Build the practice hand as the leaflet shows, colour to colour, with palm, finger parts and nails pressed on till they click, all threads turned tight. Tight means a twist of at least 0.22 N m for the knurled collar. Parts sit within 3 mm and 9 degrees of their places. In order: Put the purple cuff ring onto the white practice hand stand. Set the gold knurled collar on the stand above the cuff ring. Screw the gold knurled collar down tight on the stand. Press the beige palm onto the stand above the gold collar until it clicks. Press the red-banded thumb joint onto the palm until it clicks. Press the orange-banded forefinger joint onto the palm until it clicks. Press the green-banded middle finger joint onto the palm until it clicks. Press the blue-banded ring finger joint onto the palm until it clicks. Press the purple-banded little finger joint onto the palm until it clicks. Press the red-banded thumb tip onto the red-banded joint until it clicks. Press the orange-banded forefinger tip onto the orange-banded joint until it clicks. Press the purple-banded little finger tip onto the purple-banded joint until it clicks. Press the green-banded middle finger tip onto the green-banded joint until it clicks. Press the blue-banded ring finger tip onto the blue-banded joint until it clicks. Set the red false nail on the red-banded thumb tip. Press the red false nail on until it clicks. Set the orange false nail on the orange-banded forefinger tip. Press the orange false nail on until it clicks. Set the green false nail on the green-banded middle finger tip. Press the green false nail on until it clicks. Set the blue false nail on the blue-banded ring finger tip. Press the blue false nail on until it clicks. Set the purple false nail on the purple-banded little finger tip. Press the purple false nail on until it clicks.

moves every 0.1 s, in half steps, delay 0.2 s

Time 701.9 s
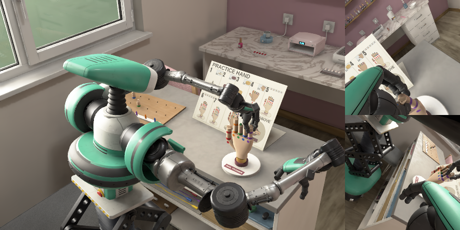C532 R582716475500600500430500571065t515507624i524587626m507587625r490541566l479539560e527687433 L562710552505600499427503432009t514467624i524443626m506444625r490457556l478458551e474663590

L500510500
L500504500
L500500500e501506502
L499498498e503508500
Le500502500
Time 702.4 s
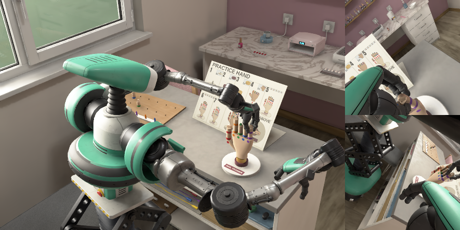C532 R582716475500600500430500571065t515507624i524587626m507587625r490541566l479539560e527687433 L562709552504600499427502432009t514467624i524443626m506444625r490457556l478458551e474665590

hold
hold
Lt503482494i498511496m500507497
Lt501494499i499504499m500502499
Lt500501500i500499500m500499500
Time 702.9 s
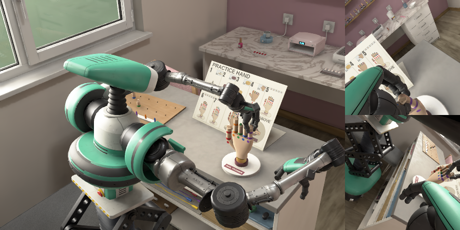C532 R582716475500600500430500571065t515507624i524587626m507587625r490541566l479539560e527687433 L562709552504600499427502432009t514467624i524443626m506444625r490457556l478458551e474665590

Lt500501500m500499500
Lt500502500i500498500m500498500
Lt500502500i499498500m500498500
Lt500505500i500493500m500493500r500501501l500501501
Lt501509500i500487499m500487500r500503503l500500503
Lt501506500i500491499m500490500r500502506l500501503
